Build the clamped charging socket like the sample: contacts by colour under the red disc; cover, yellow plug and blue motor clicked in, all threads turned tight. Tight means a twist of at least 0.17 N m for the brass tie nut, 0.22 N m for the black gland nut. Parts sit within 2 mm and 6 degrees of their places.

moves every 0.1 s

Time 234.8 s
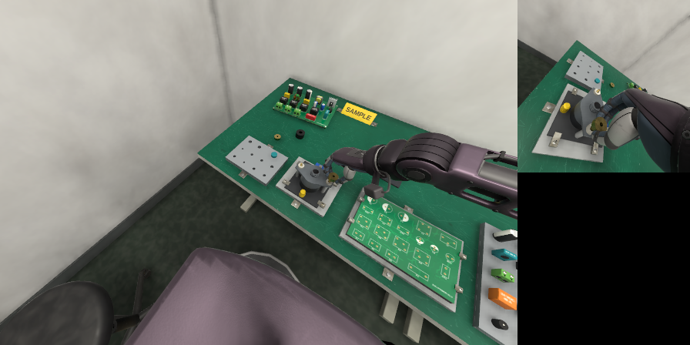C557 R549598309500600500446500584017t513523604i520554605m506553605r491535547l482535543e608542243

hold
hold
hold
hold
R498500501
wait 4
R500500500
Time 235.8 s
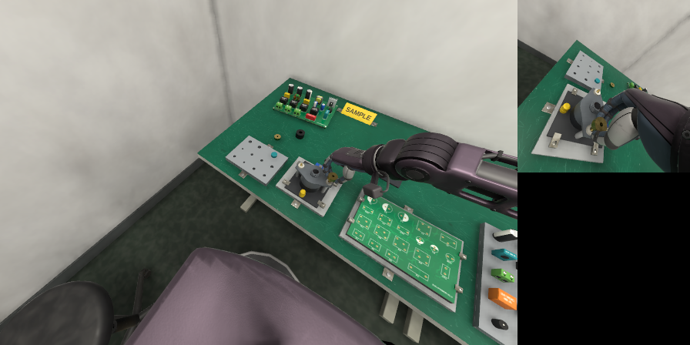C557 R548598309500600500446500584017t513523604i520554605m506553605r491535547l482535543e607542243

R500501501
R500503501
R499505500
R499506500
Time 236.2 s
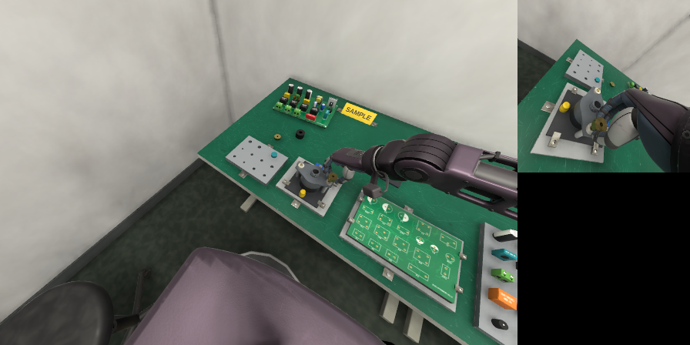C557 R549599310500600500446500584017t513523604i520554605m506553605r491535547l482535543e608543243

R498506499
hold
R499501500
hold
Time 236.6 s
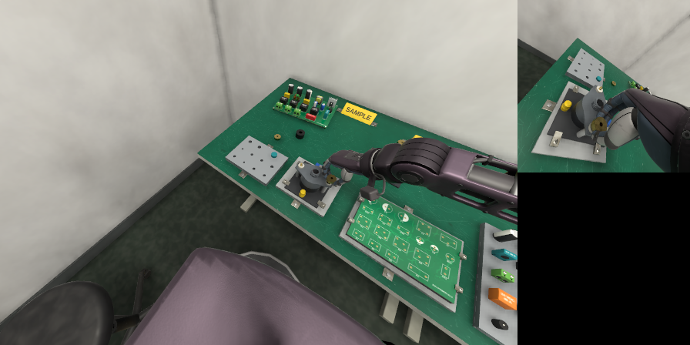C557 R549601309500600500446500584017t513523604i520554605m506553605r491535547l482535543e608544243

hold
R499499500500503500500
R499500499500519500500
R499501499500537499500
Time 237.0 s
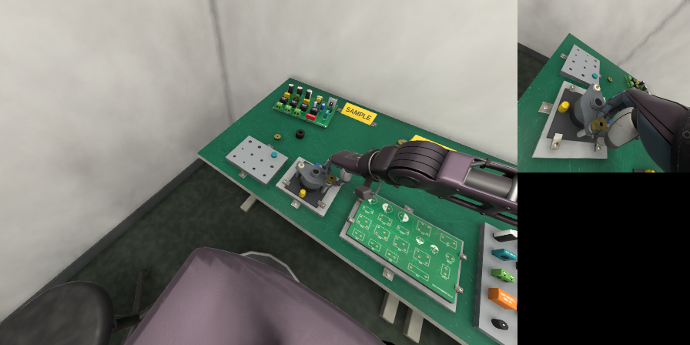C557 R549601309500600500461500592017t512524604i520554605m506553605r491535547l482535543e607544243

R499502500500548499500t501511497m499494497r500501500
R499502500500547500500
R499501500501532500500
hold
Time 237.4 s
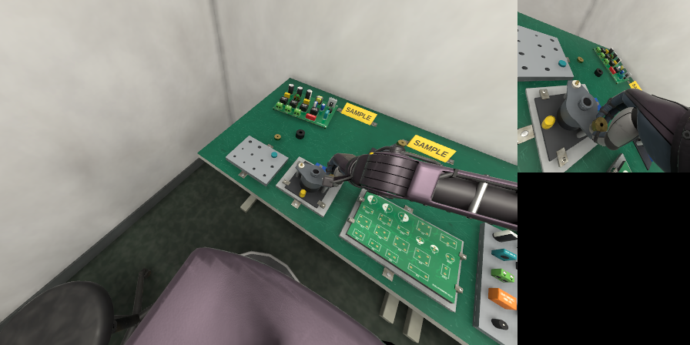C557 R549601309500600501513499599017t512523604i520553605m505552605r491536547l482535543e605548251

R499501500
hold
Rt502509498i500496499m500496499
Rt501503500i500499500m500499500
Rt500499500i500501500m500501500
Rt500497500i500503500m500503500
Rt500495500i500505500m500505500
Rt501494500i500507500m500508500r500498502l500500502
